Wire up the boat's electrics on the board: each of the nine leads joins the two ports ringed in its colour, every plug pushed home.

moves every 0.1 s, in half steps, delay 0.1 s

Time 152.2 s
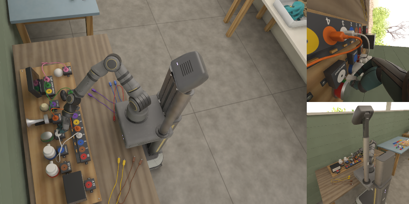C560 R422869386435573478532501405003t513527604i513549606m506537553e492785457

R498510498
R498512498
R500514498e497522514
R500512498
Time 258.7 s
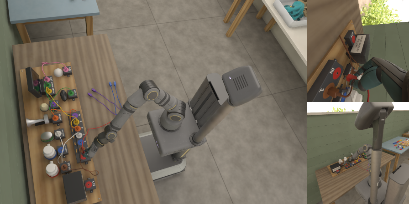C560 R463865353434574514480500402003t515528605i513550606m505537553e541774412

R498522498t500517493
hold
hold
hold
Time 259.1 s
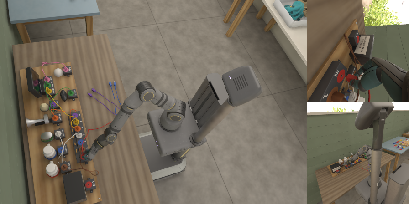C560 R463869352432572513480500402003t514528604i513550606m505537553e537779413

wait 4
R498498502
hold
hold
hold
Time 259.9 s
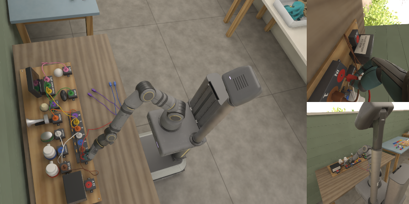C560 R463869352432572513480500402003t514528604i513550606m505537553e537779413

hold
R500504502
R500510502
R498512502
R498512500
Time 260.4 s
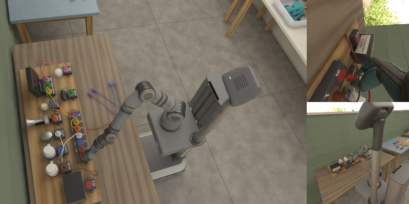C560 R463870353432572513480500402003t514528604i513550606m505537553e536779413

R500512500
R500514500500498498500
R500510502498498489500
R497506503496500474500
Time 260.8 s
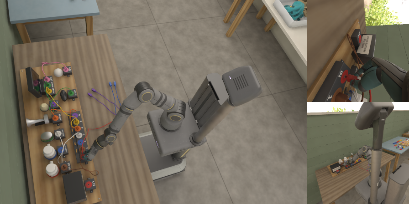C560 R463872352433573513481500402003t513528604i513550606m505537553e535781413

R495504503492500461500
R495504503491500457500
R495506503492500455500
R495506503492500455500
